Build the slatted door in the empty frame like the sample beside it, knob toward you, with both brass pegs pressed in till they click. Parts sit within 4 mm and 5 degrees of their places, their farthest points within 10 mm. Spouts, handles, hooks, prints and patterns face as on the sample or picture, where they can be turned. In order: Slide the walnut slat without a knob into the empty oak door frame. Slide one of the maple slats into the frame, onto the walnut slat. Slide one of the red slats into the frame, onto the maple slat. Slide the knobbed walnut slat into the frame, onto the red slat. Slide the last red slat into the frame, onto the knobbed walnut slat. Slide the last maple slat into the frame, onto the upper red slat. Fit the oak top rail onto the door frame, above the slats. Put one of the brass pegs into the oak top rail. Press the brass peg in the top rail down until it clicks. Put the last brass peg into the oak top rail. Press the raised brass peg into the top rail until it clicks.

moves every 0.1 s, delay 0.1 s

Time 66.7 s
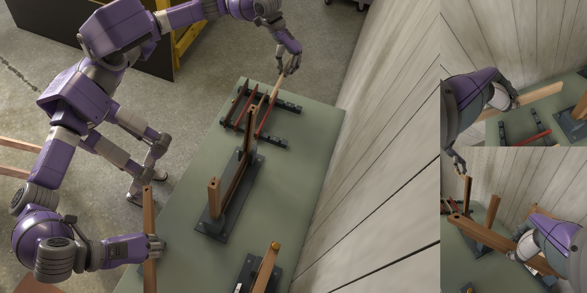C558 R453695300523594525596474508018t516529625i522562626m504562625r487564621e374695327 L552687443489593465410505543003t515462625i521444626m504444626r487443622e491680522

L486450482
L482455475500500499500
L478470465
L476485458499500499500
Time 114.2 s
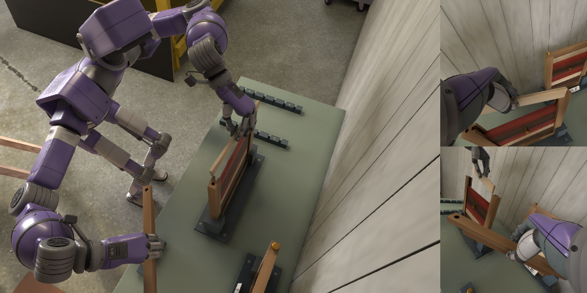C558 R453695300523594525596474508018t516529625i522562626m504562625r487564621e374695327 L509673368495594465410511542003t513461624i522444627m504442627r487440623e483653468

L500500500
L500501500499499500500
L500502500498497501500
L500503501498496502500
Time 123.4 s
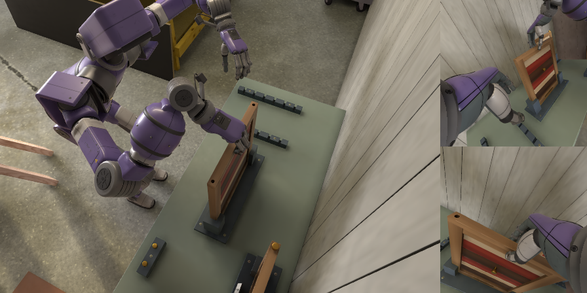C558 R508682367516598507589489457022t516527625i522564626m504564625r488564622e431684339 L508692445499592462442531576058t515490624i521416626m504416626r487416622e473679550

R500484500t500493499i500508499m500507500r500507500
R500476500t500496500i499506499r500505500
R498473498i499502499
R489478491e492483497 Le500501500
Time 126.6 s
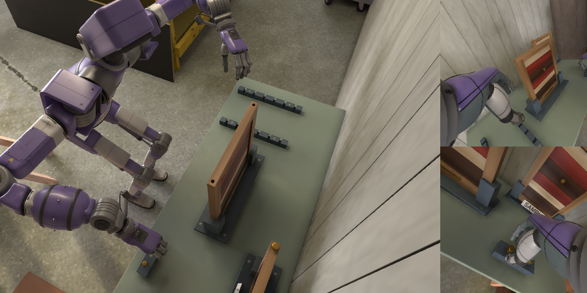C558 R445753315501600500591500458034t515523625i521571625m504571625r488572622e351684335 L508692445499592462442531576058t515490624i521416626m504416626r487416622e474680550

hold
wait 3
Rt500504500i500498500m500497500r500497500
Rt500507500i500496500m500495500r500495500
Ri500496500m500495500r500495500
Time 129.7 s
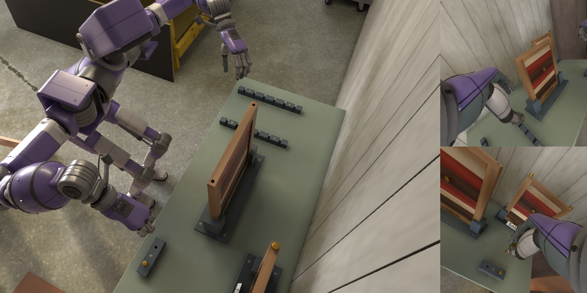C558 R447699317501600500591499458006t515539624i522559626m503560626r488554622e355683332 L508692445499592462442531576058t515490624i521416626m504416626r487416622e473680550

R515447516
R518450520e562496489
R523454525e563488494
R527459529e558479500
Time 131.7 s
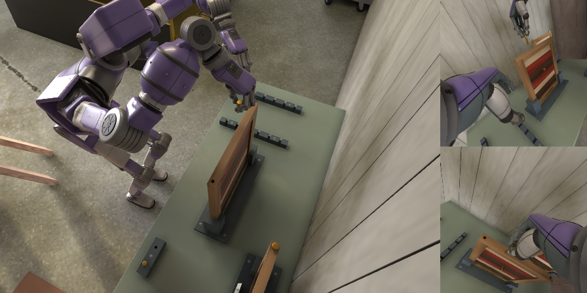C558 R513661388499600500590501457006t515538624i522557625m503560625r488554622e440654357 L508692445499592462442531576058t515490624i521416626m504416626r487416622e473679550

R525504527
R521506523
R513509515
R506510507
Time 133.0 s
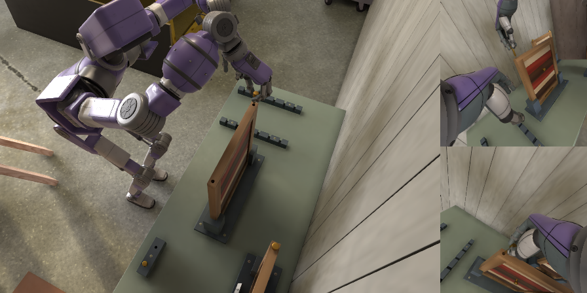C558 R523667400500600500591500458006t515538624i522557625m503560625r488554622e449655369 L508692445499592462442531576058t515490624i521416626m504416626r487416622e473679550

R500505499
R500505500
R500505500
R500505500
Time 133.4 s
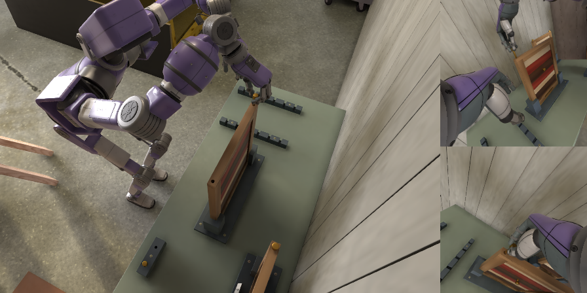C558 R523669400500600500591500457006t515538624i522557625m503560625r488554622e449656368 L508692445499592462442531576058t515490624i521416626m504416626r487416622e473680550

R500505500
R500504500
hold
Rt503520492i498488496m502490495
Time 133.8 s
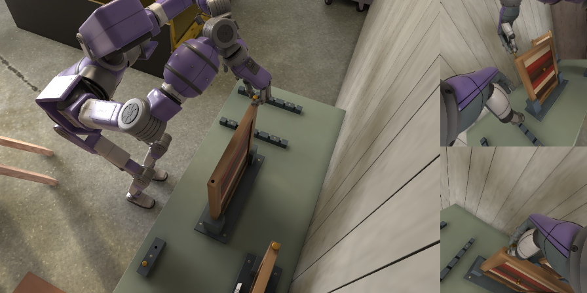C558 R523671400500600500591500457006t515538624i522557625m503560625r488554622e449657367 L508692445499592462442531576058t515490624i521416626m504416626r487416622e473680550

hold
hold
R499503501
R499506501
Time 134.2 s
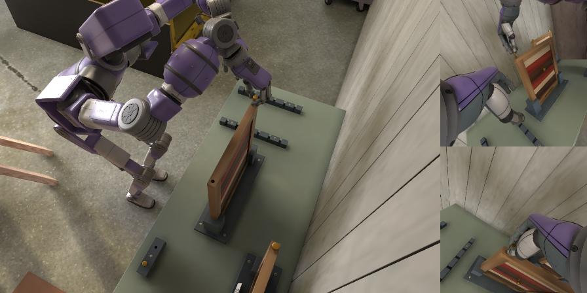C558 R523671400500600500590500457006t516538624i521558626m504560625r488554622e449657367 L508692445499592462442531576058t515490624i521416626m504416626r487416622e473679550

R499508500
R500508500
R500509500
R500508500
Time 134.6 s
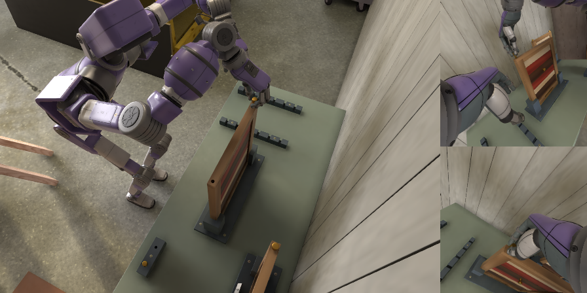C558 R523674400500600500591500457006t516538624i521558626m504560625r488554622e449659366 L508692445499592462442531576058t515490624i521416626m504416626r487416622e473679550

hold
R500505499
hold
hold
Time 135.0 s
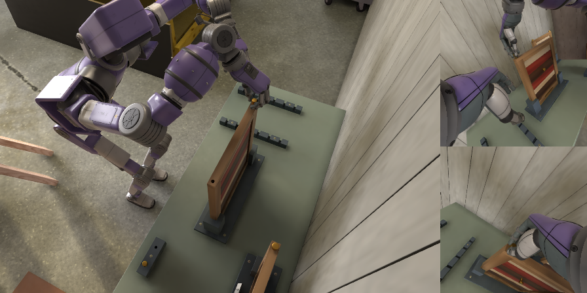C558 R523675400500600500591500458006t516538624i521558626m504559625r488554622e449660365 L508692445499592461442531576058t515490624i521416626m504416626r487416622e473680550

R500501500t500516494i499490496m500493497
R500500499t500505498i500497499m500498499
Rt500499500i500501500m500501500r500501500
Rt500499500i500501500r500502500
R500500500t500499500i500502500m500502500r500503500
Rt500498500i500502500m500502500r500503500
Rt500493500i499506500m500506500r500507500
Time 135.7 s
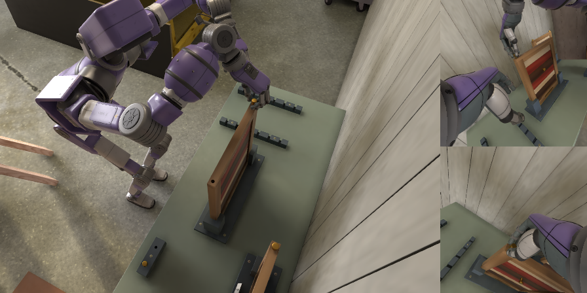C558 R523675400500600500591500458010t516535625i522560626m504561625r488555622e449660365 L508692445499592462442531576058t515490624i521416626m504416626r487416622e473680550

Rt500490500i499510500m500510500r500511500
Ri499507500m500506500r500511500
Rt499496500i500503500m500501500
R500499500
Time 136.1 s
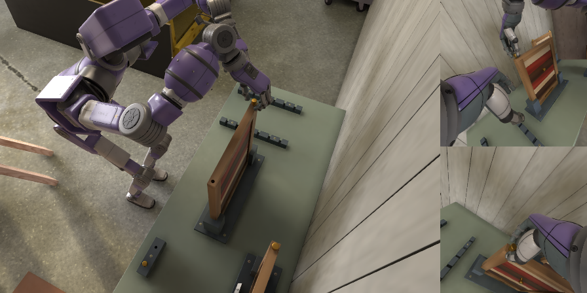C558 R523675400500600500590500457028t516526625i521569626m504570625r488566622e449660366 L508692445499592462442531576058t515490624i521416626m504416626r487416622e473679550

R500493500
R501487499
R505486497
R509490494
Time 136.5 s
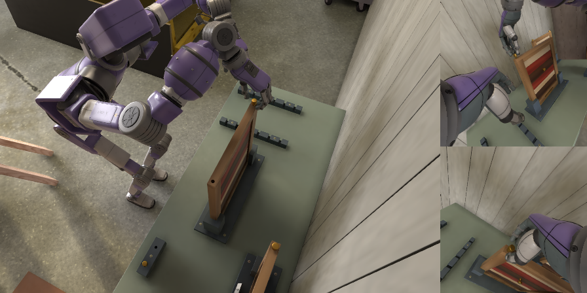C558 R523672400500600500590500457029t515525625i521569626m504569625r488569622e449659367 L508692445499592462442531576058t515490624i521416626m504416626r487416622e473679550

R512497492
R512504492
R508509495
R503510498
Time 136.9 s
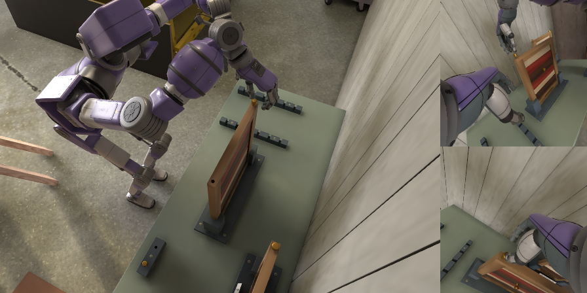C558 R527670397500600500591500457029t515525625i521569626m504569625r488569622e450658369 L508692445499592462442531576058t515490624i521416626m504416626r487416622e473679550

R500510500
R501512500
R501513500
R501512500e498502495
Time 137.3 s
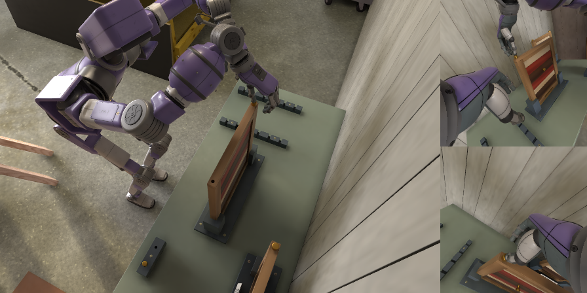C558 R528673397500600500591500458029t515525624i521569626m504569625r488569622e451660368 L508692445499592461442531576058t515490624i521416626m504416626r487416622e473679550

R501512499e498503495
hold
Rt501498501
hold
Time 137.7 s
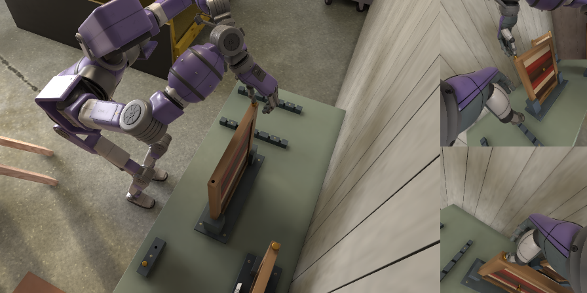C558 R528674397500600501591500458027t515527624i521569626m504569625r488569622e450659368 L508692445499592461442531576058t515490624i521416626m504416626r487416622e473680550

R502512499t501497501
R502509499
R502502499
R502493499
R500482499
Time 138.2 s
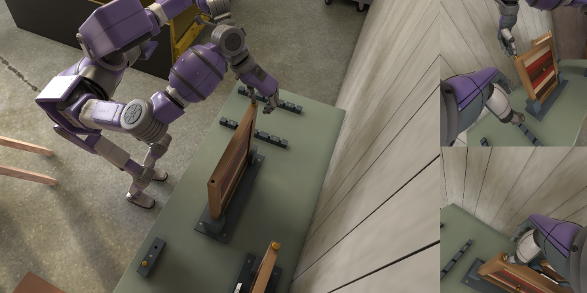C558 R528673396499600501591501458030t515524625i521569626m504569625r488569622e450659368 L508692445499592462442531576058t515490624i521416626m504416626r487416622e473680550

R494476494
R484482484t500501500
R474492472
R465497462
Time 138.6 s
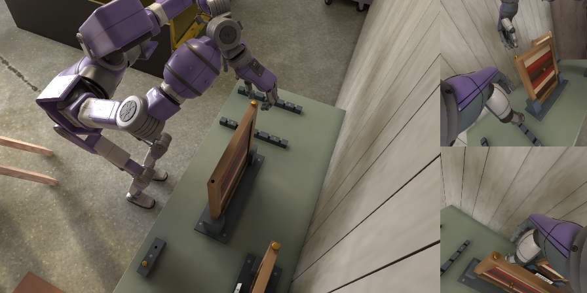C558 R524666392500600500590500457030t516524625i521569626m504569625r488569622e448656368 L508692445499592461442531576058t515490624i521416626m504416626r487416622e473680550

R461499458e467506456
R459500456 L500500500
R459500457
R460500457
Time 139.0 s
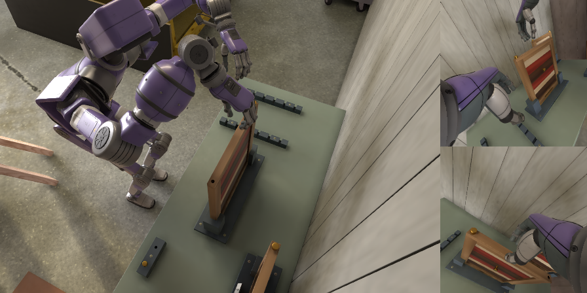C558 R508666375501600500590499457029t516524625i521569626m504569625r488569622e436658351 L508692445499592461442531576058t515490624i521416626m504416626r487416622e473680550

R460500457
R460500457
R460500457e459510476
R460500457
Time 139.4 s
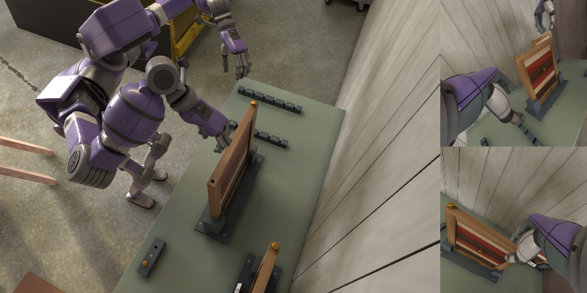C558 R491666357501600500591499457029t516524625i521569626m504569625r488569622e421664338 L508692445499592461442531576058t515490624i521416626m504416626r487416622e473680550

R459500457
R459501456
R460501457
R460503457
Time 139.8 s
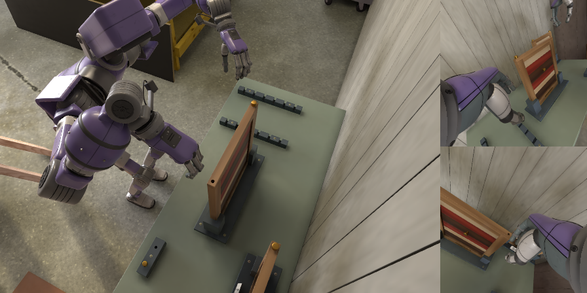C558 R475666339501600500591500458029t516524625i521569626m504569625r488569622e404669330 L508692445499592461442531576058t515490624i521416626m504416626r487416622e473679550

R460507457
R461513458
R463520460
R465527462
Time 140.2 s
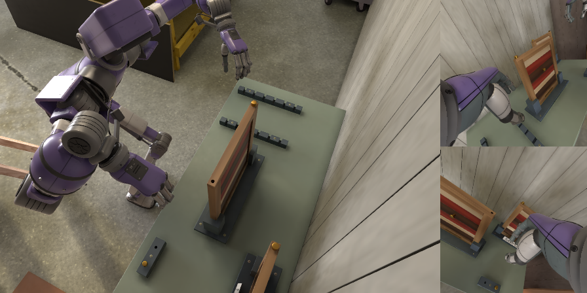C558 R458670322500600500591500458029t516524625i521569626m504569625r488569622e388675327 L508692445499592461442531576058t515490624i521416626m504416626r487416622e473679550

R468535466
R472541471
R476547474
R480552479e457515511
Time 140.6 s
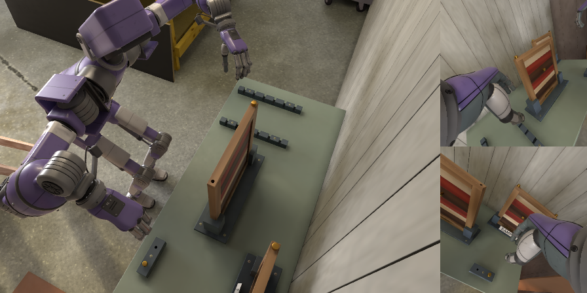C558 R446684309500600500591500458029t516524625i521569626m504569625r488569622e370683328 L508692445499592461442531576058t515490624i521416626m504416626r487416622e473679550

R484556483e463513512
R488557488
R492557491
R494559494
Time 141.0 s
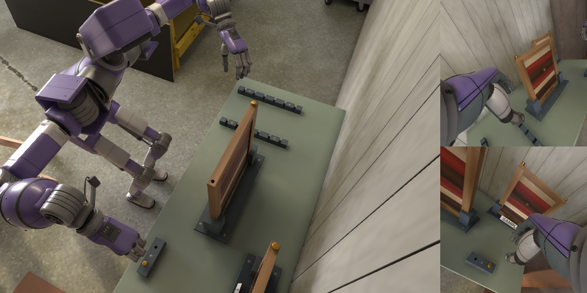C558 R440707302500600500591500458029t516524625i521569626m504569625r488569622e354688333 L508692445499592461442531576058t515490624i521416626m504416626r487416622e473679550

R497558497e484506508
R498560499
R500558499
R500556499
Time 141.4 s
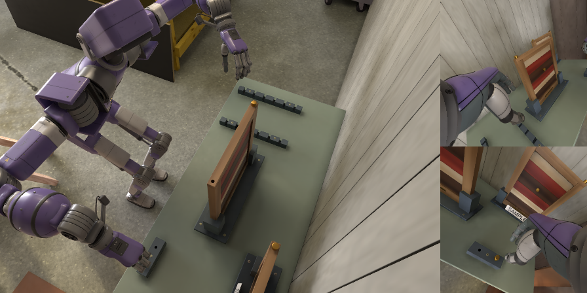C558 R438732301500600500591500458029t516524625i521569626m504569625r488569622e347690336 L508692445499592462442531576058t515490624i521416626m504416626r487416622e473680550

R500549500
R500536500
R500525500
R500518500
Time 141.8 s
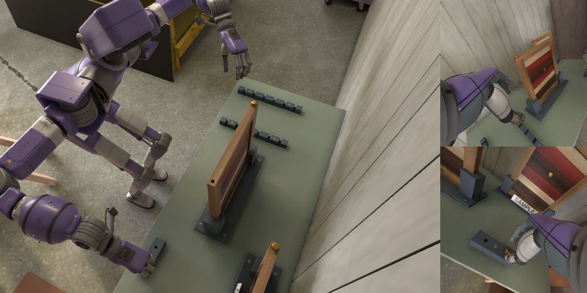C558 R438750301500600500591500458029t516524625i521569626m504569625r488569622e347689336 L508692445499592462442531576058t515490624i521416626m504416626r487416622e473680550

R500513500
hold
R500501501
hold
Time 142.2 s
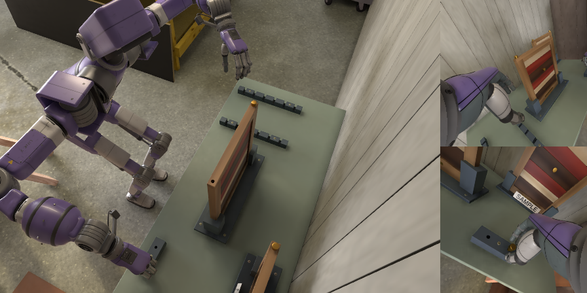C558 R438754301500600500591500457029t516524625i521569626m504569625r488569622e348689336 L508692445499592462442531576058t515490624i521416626m504416626r487416622e473680550

R500500500
Rt499506500i500494500m500496501r500495500
Rr500494500
Rt500506500i500494500m500495500r500494500
Rt500506500i500494500m500494500r500494500
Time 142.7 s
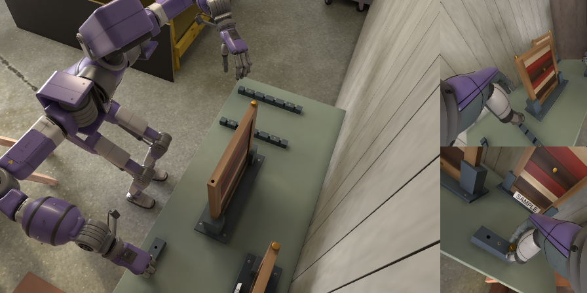C558 R438754301500600500590500457021t515529625i521565626m504566626r488565622e348689336 L508692445499592462442531576058t515490624i521416626m504416626r487416622e473680550

Rt500506500i500494500m500494500r500494500
Rt500506500i500493500m500494500r500494500
Rt500501499i500498499m500494499r500494500
Rt500505498i500496498m500498499r500493500
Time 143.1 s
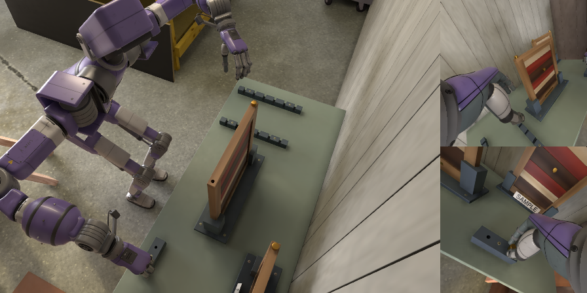C558 R438754301500600500590500457010t515534625i521559626m504559626r488558622e348689336 L508692445499592462442531576058t515490624i521416626m504416626r487416622e473680550

Rt501514495i499492497m500497498
Rt502521494i499489497m500496498
R500497500t502519494e499505500
R500491500i499488496e497504502
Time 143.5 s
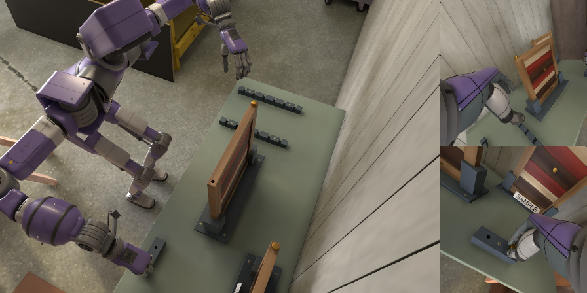C558 R438754301500600500591500457008t515536624i521558626m503558626r488551622e348689336 L508692445499592462442531576058t515490624i521416626m504416626r487416622e473680550

R500484500t502516494i499487495m501494497
R500479500
R500471500
R500461500t502518493
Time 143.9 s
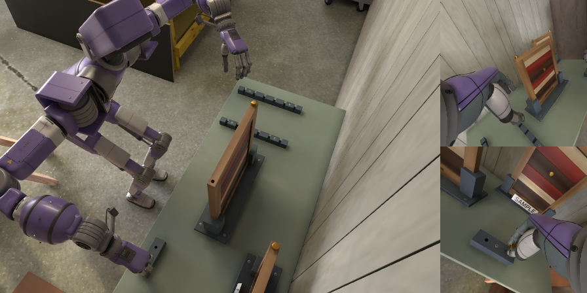C558 R438749301500600500590500457007t515536624i522558626m504558626r488551622e347690336 L508692445499592462442531576058t515490624i521416626m504416626r487416622e473680550

R500452500t503520493i498487495m501494497
R500446500t503521492i498486495m501493497
R501444500t503523491i498485494e506502496
R501442500
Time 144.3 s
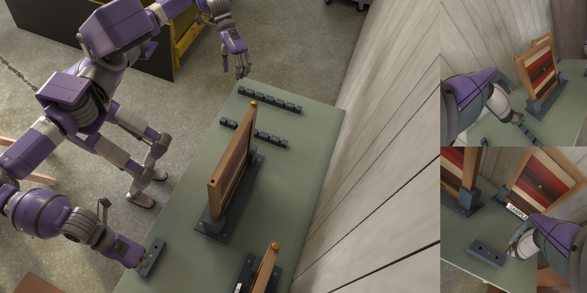C558 R438730301500600500590500457007t514536624i521558626m504558625r488551622e347689337 L508692445499592462442531576058t515490624i521416626m504416626r487416622e473680550

R502442500
R503443502
R505443503
R506443504
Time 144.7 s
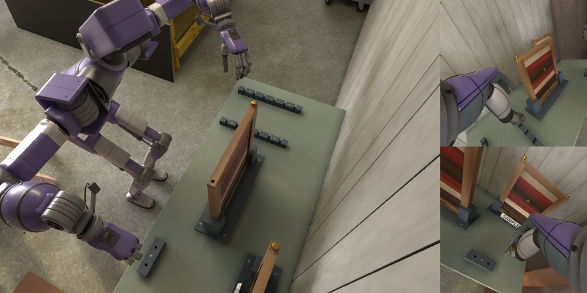C558 R439706301500600500591500458007t514536624i520558626m504558626r488551622e353688333 L508692445499592462442531576058t515490624i521416626m504416626r487416622e473680550

R509443505
R512445507
R516447510
R521449514e547478494
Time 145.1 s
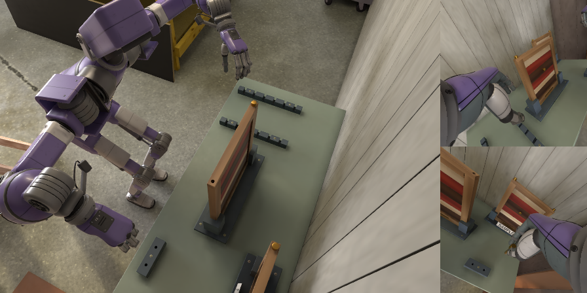C558 R442683303500600500591500458007t514536624i520558626m504558626r488551622e367684328 L508692445499592462442531576058t515490624i521416626m504416626r487416622e473680550

R528454518
R534463522
R541474526
R546485529
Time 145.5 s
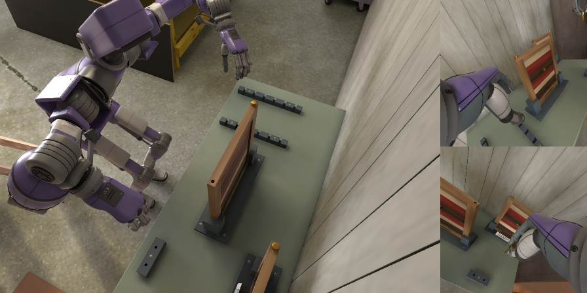C558 R453664310500600501591500458007t514536624i520558626m504558626r488551622e387674327 L508692445499592462442531576058t515490624i521416626m504416626r487416622e473679550

R548494530
R548499530e533488509
R549501531
R545502529
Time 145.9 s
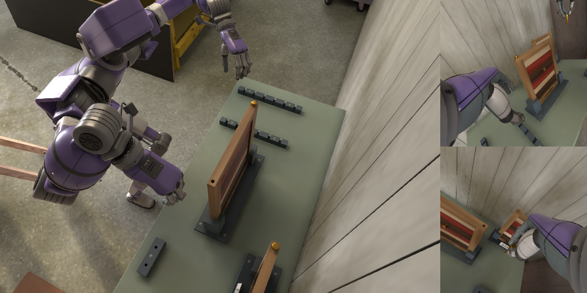C558 R472660323500600500591500458007t514536624i520558626m504558626r488551622e403668330 L508692445499592462442531576058t515490624i521416626m504416626r487416622e473680550

R542504527
R536506522
R527508517
R515511510
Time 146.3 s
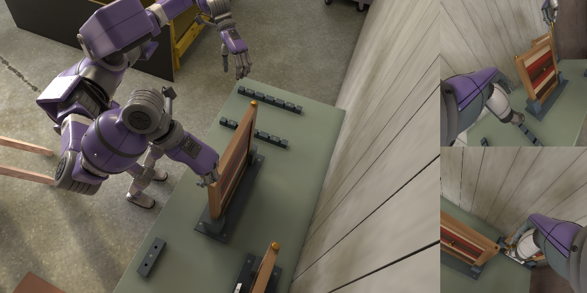C558 R490661333500600500591500458007t514536624i520558626m504558626r488551622e415665335 L508692445499592462442531576058t515490624i521416626m504416626r487416622e474680550

R506511505
R501507500
hold
R500500500
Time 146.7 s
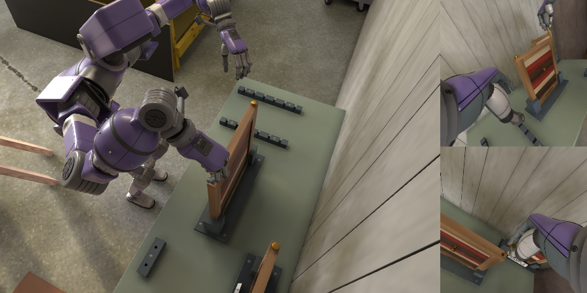C558 R494665336500600500590500457007t514536624i520558626m504558626r488551622e417667335 L508692445499592462442531576058t515490624i521416626m504416626r487416622e474680550

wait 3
R500501500
R500503500
R500505501
R500505501
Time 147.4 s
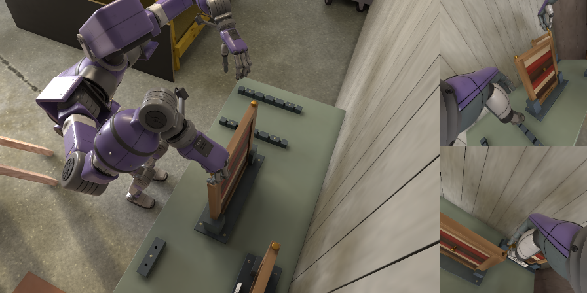C558 R494666336500600500591500457007t514536624i520558626m504558626r488551622e417667335 L508692445499592462442531576058t515490624i521416626m504416626r487416622e474680550

R500505501t504522491i500484493m500492496
R499505500
R499506500
R500506500
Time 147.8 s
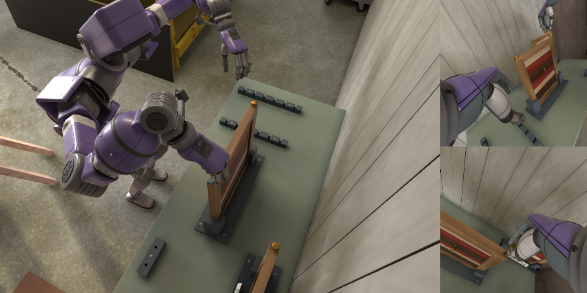C558 R494668336500600500591500458006t515536624i522558626m504558625r488551622e416669334 L508692445499592462442531576058t515490624i521416626m504416626r487416622e474680550

R500505500
R500504500
R500503500
hold
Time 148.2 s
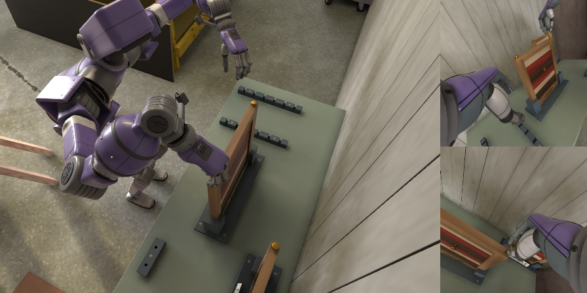C558 R494670336500600500590500457006t515537624i522558626m503558625r488551622e416670333 L508692445499592462442531576058t515490624i521416626m504416626r487416622e474680550

hold
hold
R499503500
R499506500
R499507500
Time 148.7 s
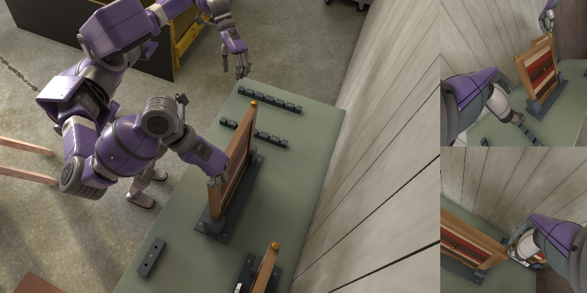C558 R493671336500600500590500457006t515537624i522558626m503558625r488551622e415671333 L508692445499592462442531576058t515490624i521416626m504416626r487416622e474680550

R499508500
R500509500e494503497
R500508500
R500506500
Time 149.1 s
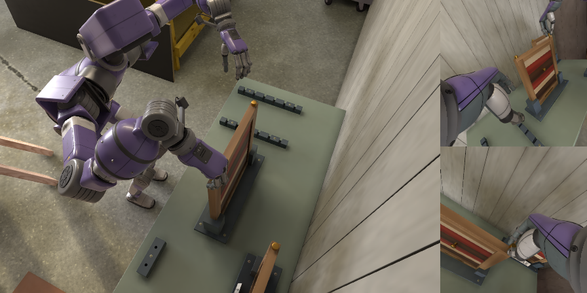C558 R493674336500600500591500457006t515537624i522558626m503558625r488551622e414672332 L508692445499592461442531576058t515490624i521416626m504416626r487416622e474680550

hold
hold
hold
R500502500t502511497i499492498m501496499
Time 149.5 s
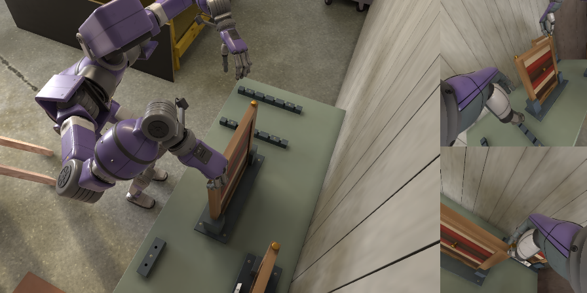C558 R493674337501600500590499457006t515537624i522557626m503558625r488551622e413672332 L508692445499592461442531576058t515490624i521416626m504416626r487416622e473679550

R500500500t500501500i500500501m500499500
Rt500499500i500501500m500501500r500501500
R500500500t500499499i500501499m500501499r500502500
Rt500499499i500502499m500502499r500503500
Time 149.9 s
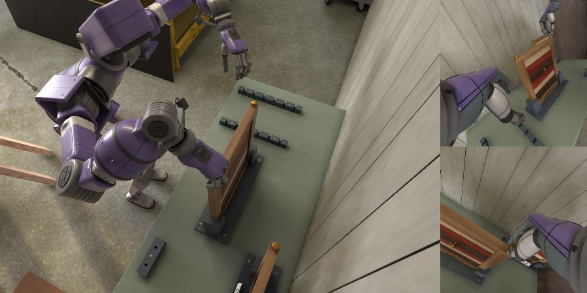C558 R493674336500600500590500457009t515535625i523559627m503559625r488551622e414672332 L508692445499592462442531576058t515490624i521416626m504416626r487416622e473679550

Rt500498500i500502500m500503500r500504500
Rt500492500i500509499m500509500r500511500
Rt500491500i499508499m500509500r500515500
Ri499506500m500505500r500511500
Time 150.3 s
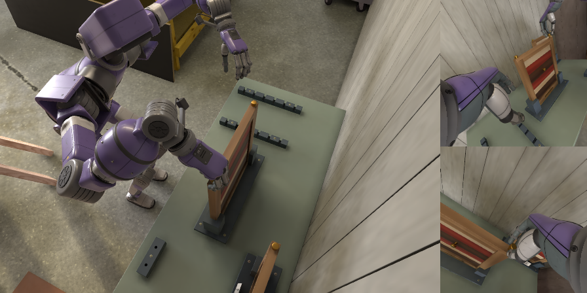C558 R493674336500600500591500457017t515531624i523563626m503563625r488557622e414672332 L508692445499592462442531576058t515490624i521416626m504416626r487416622e473679550

Rr500506500
R500499500i499500500
R500494500
R500489500
